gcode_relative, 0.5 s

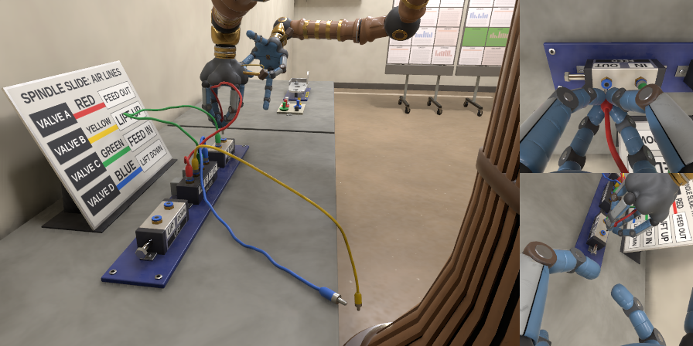R 587 -461 214, 22 84 -49, 97 -24 2, 27, tips 0 -24 163, 146 0 157, 0 23 163, -146 0 158. L 648 -242 117, 7 1 -100, -70 71 -4, 8, tips 0 13 178, 12 -3 179, -3 -14 178, -15 1 179. Base. Camera 359 855 414, 15 -91 -38, -99 -16 0

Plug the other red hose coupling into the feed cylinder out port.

T1 G91 G1 X0.0 Y0.0 Z0.0 A0.0 B0.0 C0.0 S27.3
T2 G91 G1 X-0.7 Y0.0 Z-17.0 A0.3 B0.2 C0.0 S0.0
